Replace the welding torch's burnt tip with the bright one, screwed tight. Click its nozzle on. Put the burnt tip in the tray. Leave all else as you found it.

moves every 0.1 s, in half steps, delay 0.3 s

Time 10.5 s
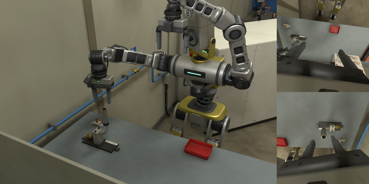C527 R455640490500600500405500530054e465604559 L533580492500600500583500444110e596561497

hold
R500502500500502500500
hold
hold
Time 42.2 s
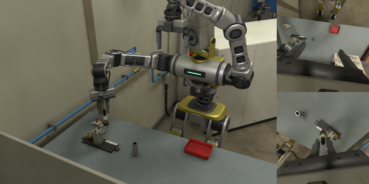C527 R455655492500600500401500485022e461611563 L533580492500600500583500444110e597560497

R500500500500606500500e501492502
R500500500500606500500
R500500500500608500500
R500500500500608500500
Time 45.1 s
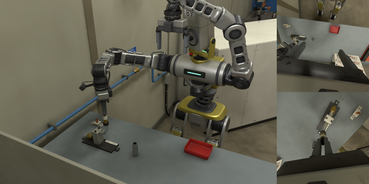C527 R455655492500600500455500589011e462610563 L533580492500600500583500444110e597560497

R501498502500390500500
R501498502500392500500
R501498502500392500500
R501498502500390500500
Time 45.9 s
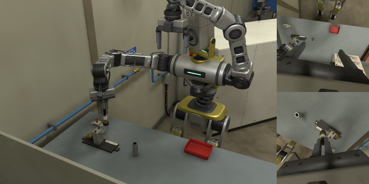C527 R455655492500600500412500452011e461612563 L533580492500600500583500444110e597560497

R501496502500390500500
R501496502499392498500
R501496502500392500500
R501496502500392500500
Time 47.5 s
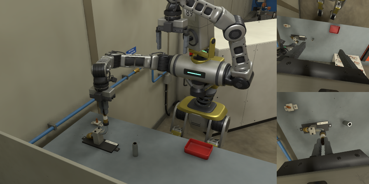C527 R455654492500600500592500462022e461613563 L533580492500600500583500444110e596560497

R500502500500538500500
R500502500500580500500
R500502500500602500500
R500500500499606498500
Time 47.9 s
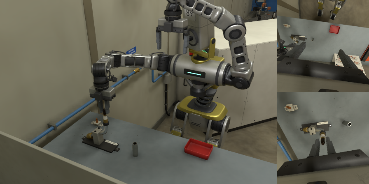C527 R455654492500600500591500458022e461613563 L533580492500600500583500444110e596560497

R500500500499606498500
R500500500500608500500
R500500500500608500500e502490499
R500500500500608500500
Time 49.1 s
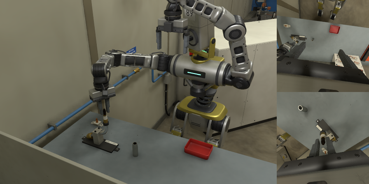C527 R455655492500600500406500466022e461611563 L533580492500600500583500444110e596560497

R500500500500608500500
R500500500500606500500
R500500500500606500500e503488500
R500500500499608498500
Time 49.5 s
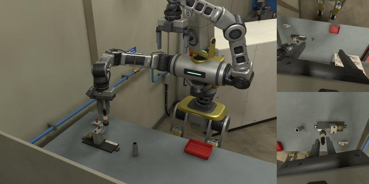C527 R455655492500600500410500545022e462610563 L533580492500600500583500444110e596560497

R500500500500608500500
R500500500500608500500
R500500500500608500500
R500500500500608500500
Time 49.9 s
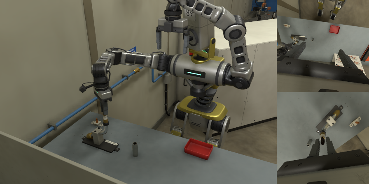C527 R455655492500600500470500595022e462608563 L533580492500600500583500444110e596560497

R500500500500606500500
R500500500500604500500
R500500500500572500500e503490500
hold
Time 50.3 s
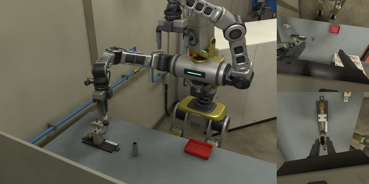C527 R455655492500600500548500588022e462608564 L533580492500600500583500444110e596560497

R500500500499506498500
hold
hold
R500500500500498500478
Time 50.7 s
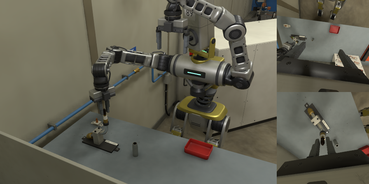C527 R455655492499600500580500561022e462606564 L533580492500600500583500444110e596560497

hold
hold
hold
hold
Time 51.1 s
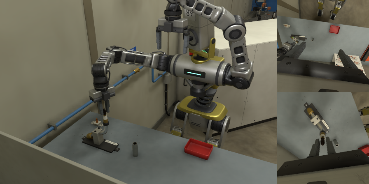C527 R455655492500600499580500561022e462606564 L533580492500600500583500444110e596560497

hold
hold
hold
R501500502502498499500
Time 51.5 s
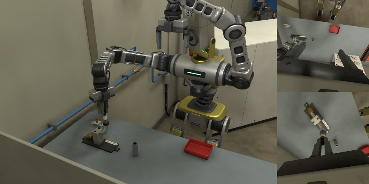C527 R455655492500600499580500561011e462606564 L533580492500600500583500444110e596560497

R501500502502466499500
R501500502501424502500
R501500502501400502500
R501500502500396500500
R501498502500396500500
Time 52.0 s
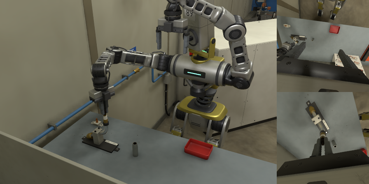C527 R455655492500600500560500580011e462607564 L533580492500600500583500444110e596560497

R501498502501394502500
R501498502500394500500
R501498502500396500500e500498500
R501498502498396501500
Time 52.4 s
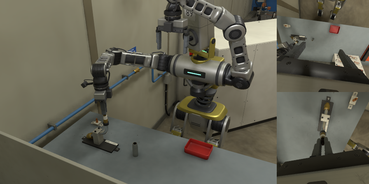C527 R455655492500600500487500599011e462609563 L533580492500600500583500444110e596560497

R501498502498394501500
R501498502500394500500
R501498502500396500500
R501498502498396501500
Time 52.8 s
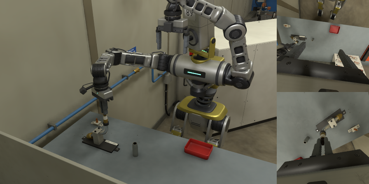C527 R455655492500600500421500561011e462610563 L533580492500600500583500444110e597560497

R501498502498394501500
R501498502500394500500
R501496502500396500500e501496502
R500496503500396500500
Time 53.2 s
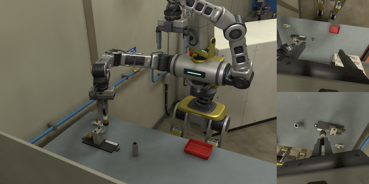C527 R455655492500600500401500488011e461611563 L533580492500600500583500444110e597560497

R500496503500396500500
R500496503500396500500
R500496503500396500500
R501496502500396500500
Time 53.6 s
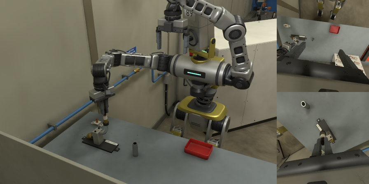C527 R455655492500600500438500421011e461611563 L533580492500600500583500444110e596560497

R501496502500396500500
R500496500500396500500
R498496501500398500500
R500500500500430500500
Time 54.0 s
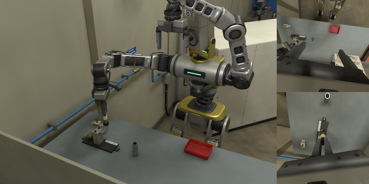C527 R455654492500600500512500401011e461613563 L533580492500600500583500444110e596560497

R500502500500472500500
hold
hold
R500482500e503484500
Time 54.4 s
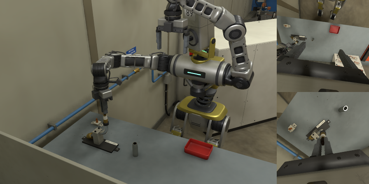C527 R455654492500600500559500419011e461614563 L533580492500600500583500444110e596560497

R504462502
R521450509
R543454516
R562484524
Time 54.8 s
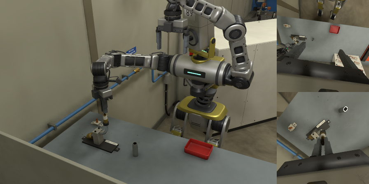C527 R455650492500600500558500419011e461611562 L533580492500600500583500444110e597560497

R573524530
R570558530
R560574525
R556582523
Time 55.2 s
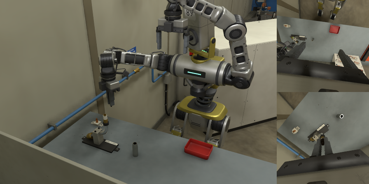C527 R468647497499600500558500419011e461610567 L534580492500600500583500444110e597560497

R555582522
R555582522
R555582522e497524505
R555582522e497524503
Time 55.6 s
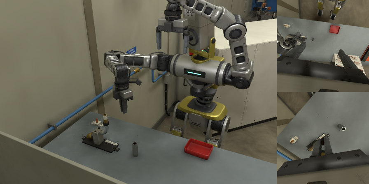C527 R480664502500600500558500419011e459617570 L533580492500600500583500444110e597560497

R551580520e497530497
R537582516e499534493
R523578509e501530492
R511562504
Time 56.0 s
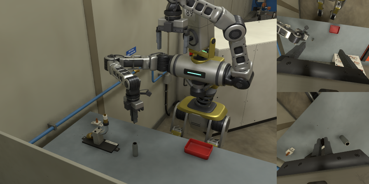C527 R492682507500600500558500419011e458623570 L533580492500600500583500444110e597560497

R503542500
R500524500
R500512500
hold
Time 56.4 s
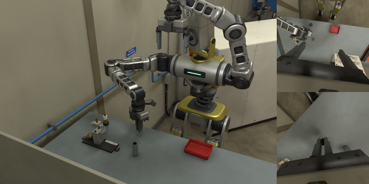C527 R495696508500600500558500419011e458628569 L533580492500600500583500444110e597560497

R497502500
hold
R500500500
hold
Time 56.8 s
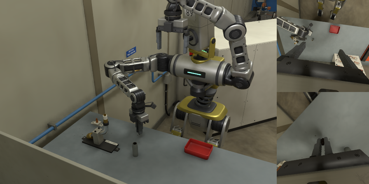C527 R495697508500600500559500419011e459629569 L533580492500600500583500444110e597560497

hold
R500514500
R500526500
R500526500
R500520500
R500514500
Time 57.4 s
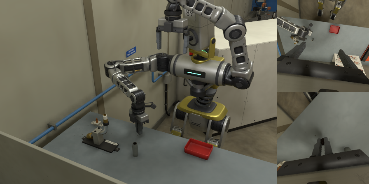C527 R495699508500600500558500419011e459630569 L533580492500600500583500444110e597560497

R500510500
R500506500
hold
hold
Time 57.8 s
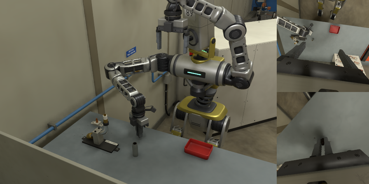C527 R495703508500600500558500419011e459632568 L533580492500600500583500444110e597560497

R500500500500500500517
hold
hold
hold
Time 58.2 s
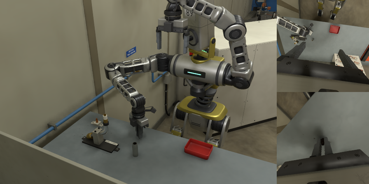C527 R495704508500600500558500419013e459632568 L533580492500600500583500444110e597560497

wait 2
R500488500500502500500
R500470500500504500500
R498446501500508500500
R495422504500514500500
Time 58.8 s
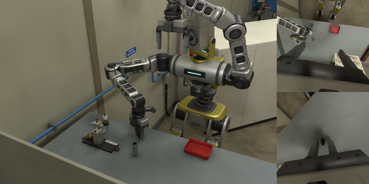C527 R495703508500600500558500419028e459632568 L533580492500600500583500444110e597560497

R479416512500518500500
R454426526500520500500
R429444539500520500500
R415462548502518499500e501484578
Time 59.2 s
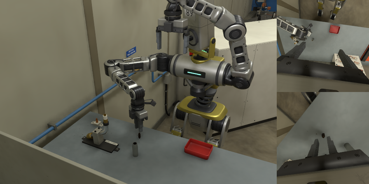C527 R493688509500600500550500413028e458626572 L533580492500600500583500444110e597560497

R409476551502518499500
R409486551500518500500
R408494552501518502500
R406500553501518502500
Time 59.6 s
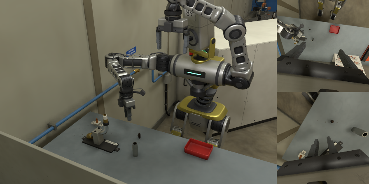C527 R476679519501600500537500407028e458623589 L533580492500600500583500444110e596560497

R408504552501518502500
R408506552500518500500
R408508552500518500500
R408510552501518502500
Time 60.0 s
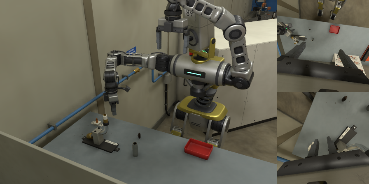C527 R456678530500600500524500403028e460624602 L533580492500600500583500444110e596560497

R420522544501518502500
R442546533498518501500
R466558521500516503500
R484552509501510502500
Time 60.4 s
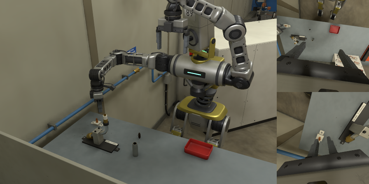C527 R437681541501600500511500401028e462626608 L533580492500600500583500444110e596560497

R497536500500506500500
R502518499
R502508499
R500504500
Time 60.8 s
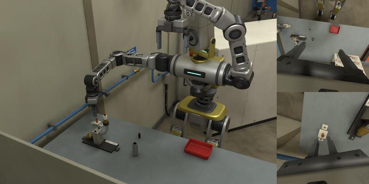C527 R432692544500600500502500400028e462628608 L533580492500600500583500444110e596560497

hold
hold
hold
R501512502500500500496
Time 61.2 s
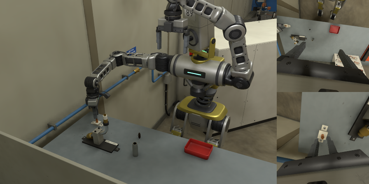C527 R432693544500600500502500400028e462628608 L533580492500600500583500444110e596560497

R501526502
R500534503500498500500
R500532503e496500495
R500528500500498500500e496498493
R499524498
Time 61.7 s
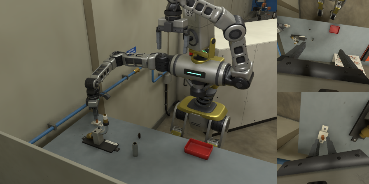C527 R432696544500600500502500400024e462628608 L533580492500600500583500444110e596560497

R500514500500498500500
hold
hold
R500500500
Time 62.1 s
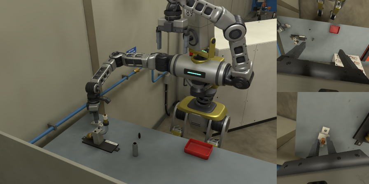C527 R432702544500600500503500400024e462628607 L533580492500600500583500444110e597560497

R500500500500500500476
hold
hold
hold
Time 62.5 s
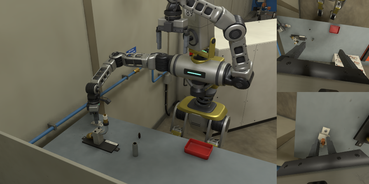C527 R432702544500600500504500400015e462628607 L533580492500600500583500444110e597560497

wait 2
R500480500
R502458499
R505434488500494500500
R511422475500486500500
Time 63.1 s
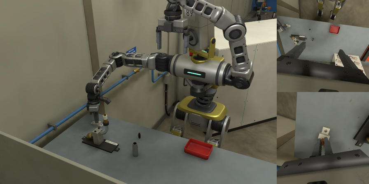C527 R432701544500600500504500400011e462628607 L533580492500600500583500444110e597560497

R519420458500476500500
R524426445500468500500
R526430438500464500500
R528430437500464500500
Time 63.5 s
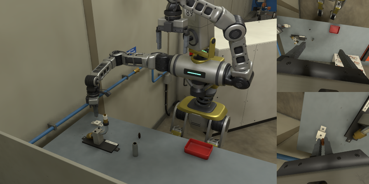C527 R434685539500600500514500401011e462626606 L533580492500600500583500444110e596560497

R528428437500466500500e489472444
R528430437500466500500
R526430438500464500500
R528430440500464500500
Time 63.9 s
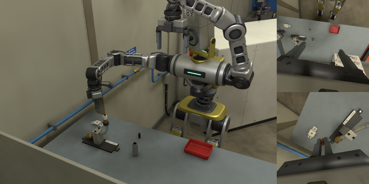C527 R440670525500600500540500408011e459622595 L533580492500600500583500444110e597560497

R528430440500466500500
R528432437500466500500
R528438434500464500500
R531450432500464500500
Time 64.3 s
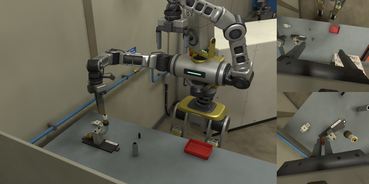C527 R446654512500600500563500422011e458616582 L533580492500600500583500444110e597560497

R531474432500468500500
R528496434500470500500
R516516457498476501500
R506528485498484501500e500504494
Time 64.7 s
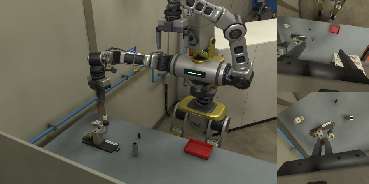C527 R453644498500600500581500441011e461610566 L533580492500600500583500444110e597560497

R500524500500492500500
R500512500500496500500
hold
R500502500
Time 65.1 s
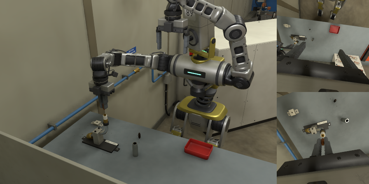C527 R455648492500600500588500452011e462611562 L533580492500600500583500444110e597560497

hold
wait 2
R500512500
R498524501
R498524501
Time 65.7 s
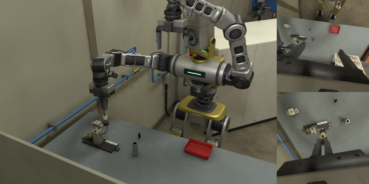C527 R455649492500600500588500453011e462611562 L533580492500600500583500444110e597560497

R500518500
R500512500
R500508500
R500506500
